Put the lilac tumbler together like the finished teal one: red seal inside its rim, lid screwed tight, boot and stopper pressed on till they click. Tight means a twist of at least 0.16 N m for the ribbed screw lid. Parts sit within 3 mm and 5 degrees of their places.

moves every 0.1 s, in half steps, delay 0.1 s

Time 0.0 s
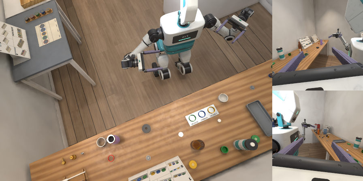C569 R512769404599507509509509401128e440825442 L630767440428507431431492572128e678837494

hold
R500496500 L500496500
R500488500e500488500 L500488500e500488500
R500476500e502476501 L500476500e498476499
R500466500e502464501 L500466500e497466501
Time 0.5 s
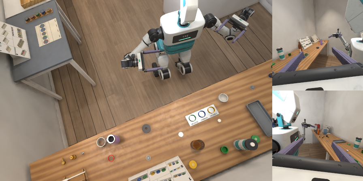C569 R512767404599507509509509401128e440824442 L630765440428507431431492572128e678836494

R500456500e498456499 L500456500e502456501
R500446500e498448496 L500446500e509446501
R500448500e498450496 L500448500e507448500
R500456500e500456500 L500456500e503456499
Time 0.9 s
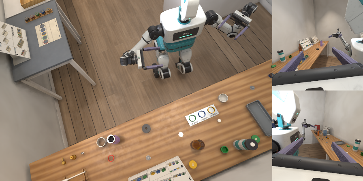C569 R512757404599507509509509401128e440814441 L630755440428507431431492572128e679826494

R500460500e500460500 L500460500e500460500
R500462500e502462501 L500462500e497462501
R500460500e502460501 L500460500e497462501
R500456500e500456500 L500456500e500458500
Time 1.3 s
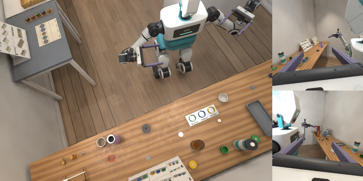C569 R512748404599507509509509401128e440805441 L630746440428507431431492572128e679817495

R500456500e500456500 L500456500e501456498
R500460500e500460500 L500458500e498460499
R500460500e500460500 L500460500e500460500
R500460500e500460500 L500462500e500462500
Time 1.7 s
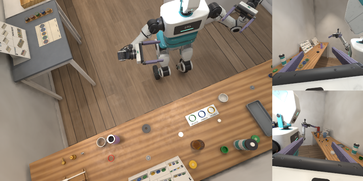C569 R512738404599507509509509401128e440796441 L630737440428507431431492572128e679808494

R500462500e500462500 L500462500e498462499
R500460500e500460500 L500460500e500460500
R500460500e500460500 L500460500e499460502
R500468500e502466504 L500468500e493468500
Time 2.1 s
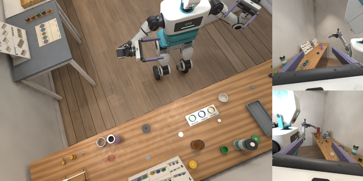C569 R512728404599507509509509401128e439785441 L630727440428507431431492572128e679797495

R500480500e504476505 L500478500e487480499
R500490500
hold
hold
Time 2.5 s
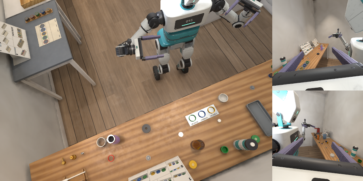C569 R512726404599507509509509401128e440782442 L630724440428507431431492572128e677794494

hold
hold
R505514484501504505500 L500516484505500496500
R510530464501506510500 L501534463511498490500
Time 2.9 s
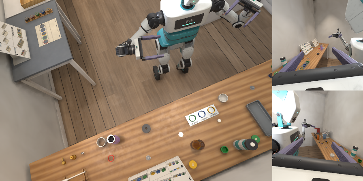C569 R512726404599507509508509401128e440782442 L630724440428508431431492572128e678794494

R514544445501510517500 L500554442517498483500
R518556431503514523500 L502570427521498477500
R521564422503516525500 L500578423523496474500
R523568418503518525500 L493582421524494475500
